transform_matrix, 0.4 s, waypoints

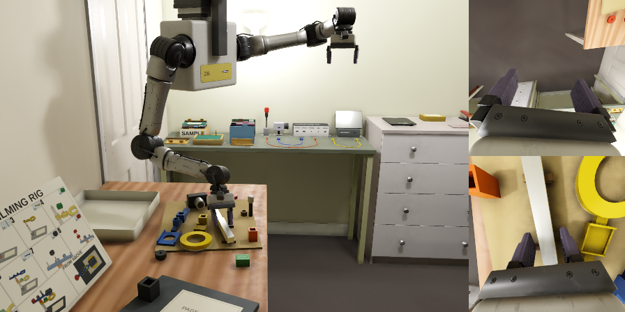R 345 -297 39, 32 -26 -91, -64 -77 0, 45. L 522 280 592, 4 -7 -100, -97 -25 -2, 94. Base. Camera 1199 -1383 691, -57 77 -28, 81 59 0
right matrix: 0.705 -0.635 0.317 0.345 -0.580 -0.772 -0.260 -0.297 0.410 -0.001 -0.912 0.039; gripper: 0.045
left matrix: 0.249 -0.968 0.042 0.522 -0.966 -0.252 -0.066 0.280 0.075 -0.024 -0.997 0.592; gripper: 0.094
base: 0.000 0.000 0.000

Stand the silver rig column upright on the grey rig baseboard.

right matrix: 0.713 -0.627 0.315 0.345 -0.576 -0.779 -0.248 -0.297 0.401 -0.004 -0.916 0.038; gripper: 0.017
left matrix: 0.249 -0.968 0.042 0.523 -0.966 -0.252 -0.066 0.280 0.075 -0.024 -0.997 0.592
